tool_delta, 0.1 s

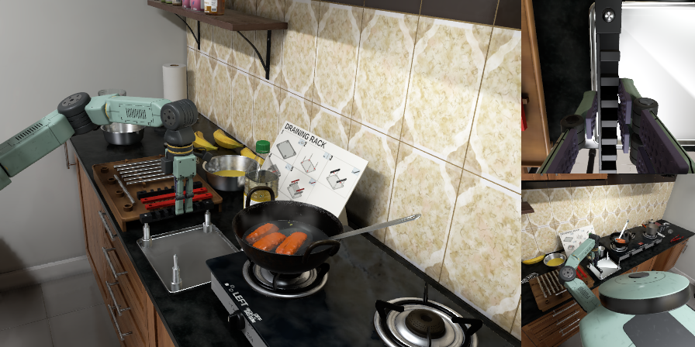R -186 597 1175, 0 100 0, 50 0 -87, 19. Base. Camera 699, 1 39 92, 100 -4 0

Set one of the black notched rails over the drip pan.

R500500505500500500491 B500500500
